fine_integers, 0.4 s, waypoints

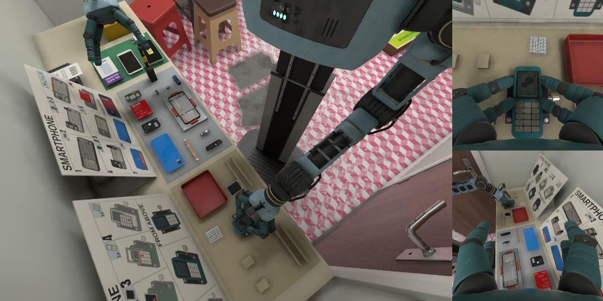R 303 -394 336, 49 70 -52, 80 -59 -5, 112, tips 19 -66 131, 19 66 131, -19 66 131, -19 -66 131. L 450 85 38, 55 -25 -80, -41 -91 0, 37, tips 19 27 111, 19 -27 111, -19 -27 111, -19 26 111. Base. Camera 555 103 736, -35 -25 -90, -54 84 -3
30260,-39377,33589,-21465,-10397,-11654,11170,1856,-6585,13116,1857,6569,13122,-1857,6569,13122,-1857,-6569,13122,45016,8491,3791,27931,-5983,9394,3721,1858,2682,11111,1857,-2659,11121,-1857,-2668,11120,-1857,2632,11099,0,0,0

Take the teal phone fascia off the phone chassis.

30277,-39402,33575,-21467,-10397,-11650,11170,1856,-6583,13116,1857,6567,13122,-1857,6567,13123,-1857,-6567,13122,45017,8485,3691,27936,-5978,9357,2808,1858,2080,10870,1857,-2190,10903,-1857,-2172,10915,-1857,2623,10993,-15,10,0
